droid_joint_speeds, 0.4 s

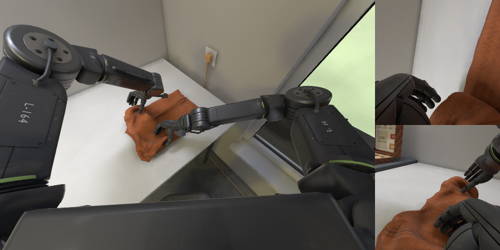R joints 78 30 -106 114 -128 22 -111, 380 94 846, -35 47 -81, 71 70 9, 55, tips 12 5 104, 18 73 105, 4 74 105, -10 74 102, -22 72 92. L joints 106 13 -142 81 82 -79 87, 562 230 845, -36 46 -81, -84 -53 7, 56, tips 13 -5 104, 18 -74 105, 4 -73 106, -10 -74 102, -23 -76 91. Torso joints 666. Base. Head -3 56. Camera 125 -4 1324, 55 -3 -83, -5 -100 0

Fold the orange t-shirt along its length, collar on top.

[0.11, 0.04, 0.00, 0.09, 0.02, 0.11, 0.00, 0.31, 0.000, 0.000, 0.000, 0.000, 0.000, 0.000, 0.000, 0.000, 0.000, 0.000, 0.000, 0.000, 0.000, 0.000, 0.000, 0.08, 0.02, 0.02, 0.02, 0.02, 0.06, -0.01, 0.30, 0.000, 0.000, 0.000, 0.000, 0.000, 0.000, 0.000, 0.000, 0.000, 0.000, 0.000, 0.000, 0.000, 0.000, 0.000, 0.003, 0.000, 0.000, 0.000, 0.00, 0.00]
